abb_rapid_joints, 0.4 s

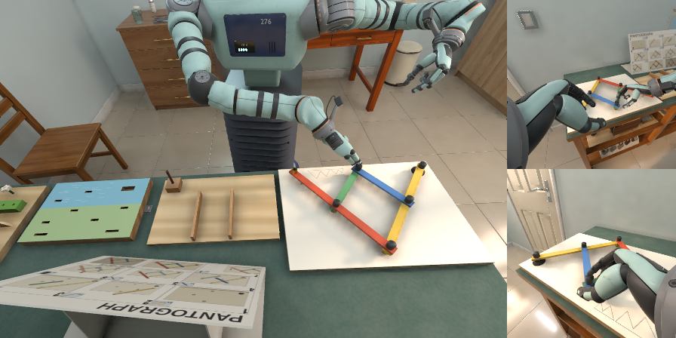R joints 83 -4 -82 72 41 -46 125, 385 326 878, -23 64 -73, 94 34 0, 16, tips 13 20 104, 13 59 105, 6 37 61. L joints -49 51 66 127 135 -75 37, 248 449 1030, 16 -62 -77, -97 -25 0, 16, tips 13 -20 105, 13 -60 106, 5 -37 62. Torso joints 231. Base. Camera 887 139 1380, -64 -15 -75, -16 99 -7
T_ROB_R: MoveAbsJ [83.0,-4.4,-82.4,72.4,40.6,-46.4,125.3], vmax, fine, tool0;
T_ROB_R: g_MoveTo 15.8;
T_ROB_R: Set_thumb [13.2,19.8,104.2];
T_ROB_R: Set_index [12.9,58.9,105.4];
T_ROB_R: Set_middle [5.6,37.4,61.0];
T_ROB_L: MoveAbsJ [-49.3,51.3,66.5,126.8,135.2,-74.9,36.7], vmax, fine, tool0;
T_ROB_L: g_MoveTo 15.6;
T_ROB_L: Set_thumb [12.6,-19.9,104.6];
T_ROB_L: Set_index [12.7,-59.5,105.6];
T_ROB_L: Set_middle [5.5,-36.6,62.2];
Set_torso [231.0];
Set_base [0.0,0.0,0.0];

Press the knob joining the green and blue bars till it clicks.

T_ROB_R: MoveAbsJ [83.3,-5.5,-86.2,69.3,38.5,-42.3,127.5], vmax, fine, tool0;
T_ROB_R: g_MoveTo 16.0;
T_ROB_R: Set_thumb [13.3,19.6,104.2];
T_ROB_R: Set_index [12.9,58.8,105.4];
T_ROB_R: Set_middle [5.7,36.4,61.9];
T_ROB_L: MoveAbsJ [-49.0,51.5,65.8,126.4,134.9,-74.8,36.5], vmax, fine, tool0;
T_ROB_L: g_MoveTo 15.8;
T_ROB_L: Set_thumb [13.0,-19.7,104.6];
T_ROB_L: Set_index [12.3,-59.7,105.1];
T_ROB_L: Set_middle [5.6,-36.7,61.9];
Set_torso [232.2];
